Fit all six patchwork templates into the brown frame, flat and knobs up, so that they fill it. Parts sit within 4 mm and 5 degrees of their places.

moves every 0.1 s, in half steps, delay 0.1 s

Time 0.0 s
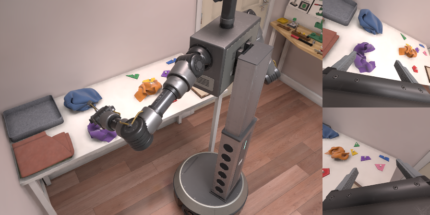C544 R567760658420539546535469588110e656755579 L413761510475561575585477548110e472698416

hold
B499500505
B495500516
B490500532
R501498496 L504498495 B485499548
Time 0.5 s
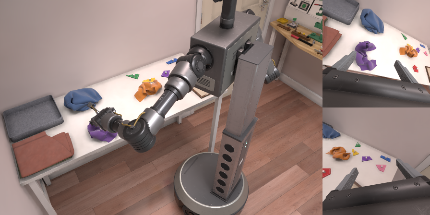C544 R564760657419539543532469589110e656755580 L414761505473562574583477550110e475698413

L504498493 B482499560
R501498496 L504498493 B480499565
B478499569
B478499569
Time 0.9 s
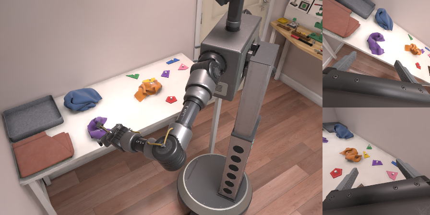C544 R548760646412539528516469594110e652755588 L428761469460561568573477564110e502698393

B480499564
B483499555
B487499543
L497502503 B492500527
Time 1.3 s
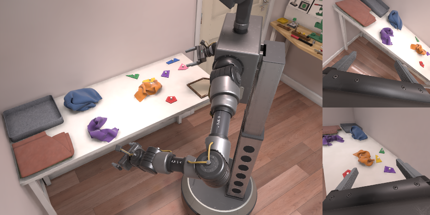C544 R534759634409539511498469595110e647755596 L449761438448561559560477577110e537698375

R499502504 L495502505
L494500507
hold
hold
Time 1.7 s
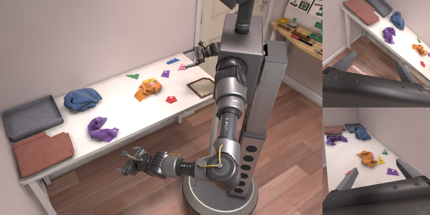C544 R531760632408539508495469595110e645755597 L452761434446561558557477579110e546698372

hold
hold
hold
hold
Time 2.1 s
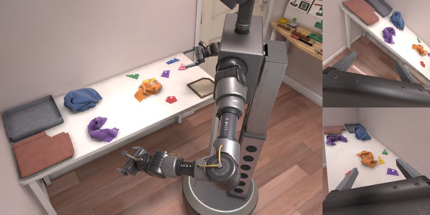C544 R532760632408539508495469595110e646755597 L452761434446561558557477578110e545698372

R481512507497494497488
R461524514494488492475
R435536523491480489500
R421548530488474484469
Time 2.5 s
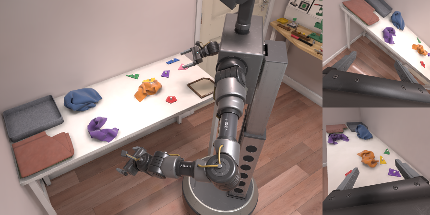C544 R526763633409542502489472595097e642756604 L452761434446561558557477578110e545698372

R410554533488472482500
R410556533489472480485
R410556531491472481500e380484603
R411556529491472479488e373478589
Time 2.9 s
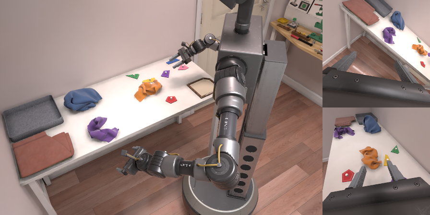C544 R508774640417552481468482593061e624755629 L452761434446561558557477579110e545698372

R411558529493472479500e369470582
R411560529495472480487e371452582
R413564529497474481500e366442570
R417564529500476479500e359432558
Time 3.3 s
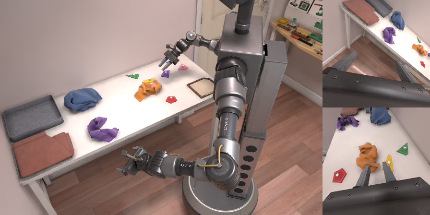C544 R490786645430561463448492585036e597749646 L452761434446561558557477579110e545698372

R426562525501478482500e361426544
R438560522502482484500e363424528
R453554520501488488500e377434507
R467546514502492492500e400446495
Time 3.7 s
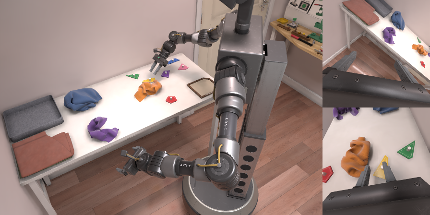C544 R475799650444568453435499576036e569734655 L452761434446561558557477579110e545698372

R485530510504496495500e440466493
Re476484497
R502504501
hold
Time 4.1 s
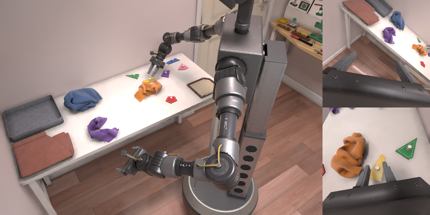C544 R472804652447571453433500574036e554726655 L452761434446561558557477578110e545698372

hold
R500502500
R500502500
R495516495
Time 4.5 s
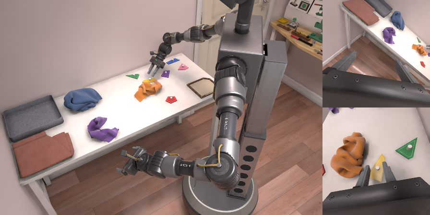C544 R472804652447571453433500575036e554726654 L452761434446561558557477578110e545698372

R489536489
R487542488498500499500e450492469
R490532493500500500500e456494471
R496520499e472498480
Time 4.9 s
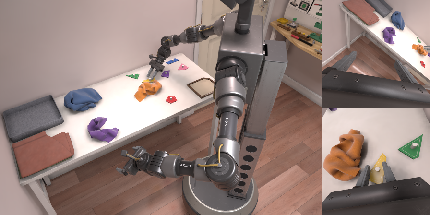C544 R470810650447570452433501574036e548725650 L452761434446561558557477579110e545698372

R499512502e487500488
Re497500497
hold
hold
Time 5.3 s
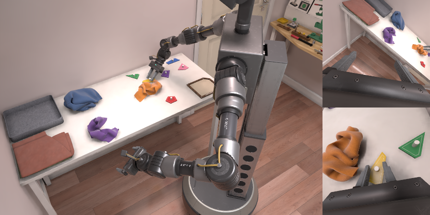C544 R470812650447571453433500574036e544725648 L452761434446561558557477578110e545698372

R498500499500500500464
hold
R500500500
hold
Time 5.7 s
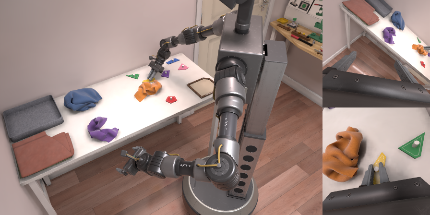C544 R470812650447571453433500574013e544725648 L452761434446561558557477578110e545698372

hold
hold
R509488507e533504524
R522476517500502500500e566506548
R550474537500504500500e604502565
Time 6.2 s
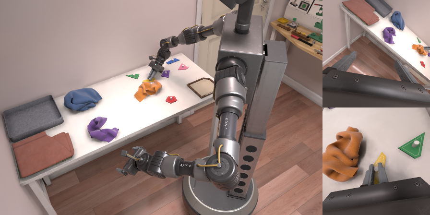C544 R470812650447571453433500575012e546725649 L452761434446561558557477578110e545698372

R578478547499508502500e623500572
R602484545498514501500e650502565
R607484534498522501500e664502550
R607486518500530500500e670498538
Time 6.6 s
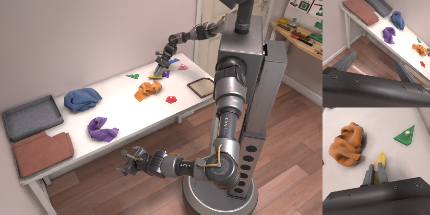C544 R484808658445571456438500578012e570726663 L452761434446561558557477578110e545698372

R603484502500536500500
R597486488499538502500
R591488480499540502500
R585490472499540502500
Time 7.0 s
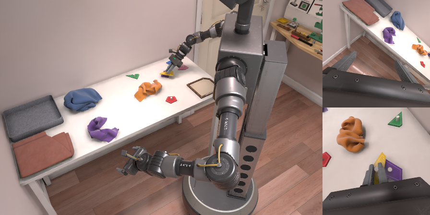C544 R505805660436571471458500591012e603724669 L452761434446561558557477578110e545697372

R580492468499540502500
R576494465499540502500
R577496463499540502500
R577498462500540500500e573502469
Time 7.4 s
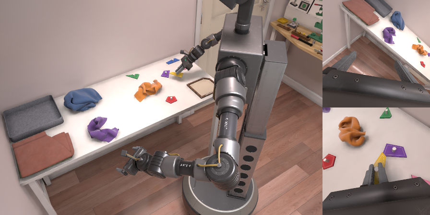C544 R522802654430571490485500599012e623718668 L452761434446561558557477578110e545697372

R578498460500540500500
R578498460500540500500
R580500458500540500500
R584502459500540500500
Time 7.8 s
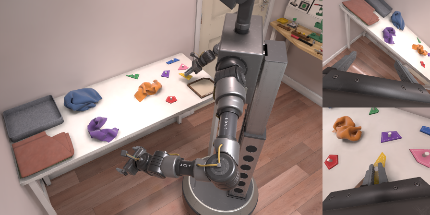C544 R538801646430571509513500599012e637719661 L452761434446561558557477578110e545697372

R589502458502542501500
R596502461502542501500
R602504462502540501500
R606506470500536500500
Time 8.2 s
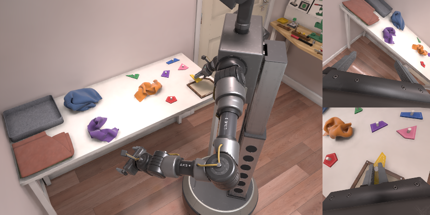C544 R555801638435571528541501591012e655726643 L452761434446561558557477578110e545697372

R606510478501532498500
R587514495502524499500
R559520506502516501500
R531524509
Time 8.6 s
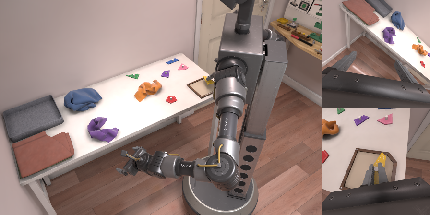C544 R576802634443571542560500580012e669725624 L452761434446561558557477578110e545697372

R509526505500504500500
R500522500
R499516498
R501508498
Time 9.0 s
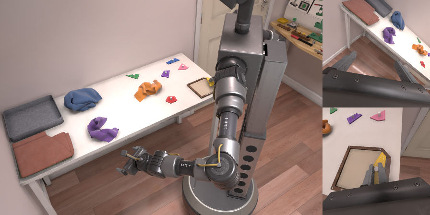C544 R580807635445570545563500578012e669726621 L452761434446561558557477579110e545697372

hold
hold
R499500502
R501504504
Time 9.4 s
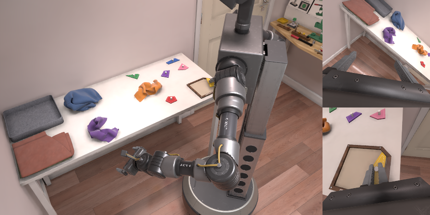C544 R580808635445570545563500578012e669726621 L452761434446561558557477578110e545697372

R500508506499498498500
R501510504
R499510502
R500512500
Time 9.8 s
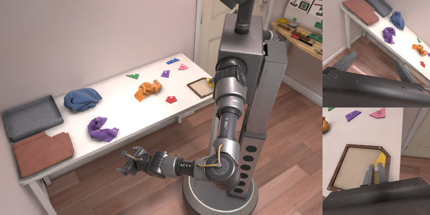C544 R580809636445571544562500578012e668726622 L452761434446561558557477578110e545697372

R502510501
R505506504
R503504503
R501502502500500500500
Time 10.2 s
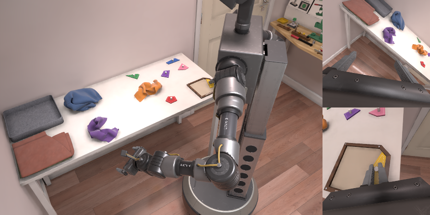C544 R580811636445571544562500578012e668727622 L452761434446561558557477578110e545697372

hold
hold
R502502501500500500524
hold
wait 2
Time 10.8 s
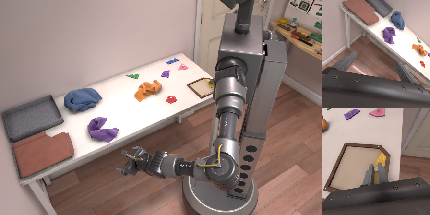C544 R580811636445571544562500578015e668727622 L452761434446561558557477578110e545697372

hold
hold
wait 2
R496478501
R486458504
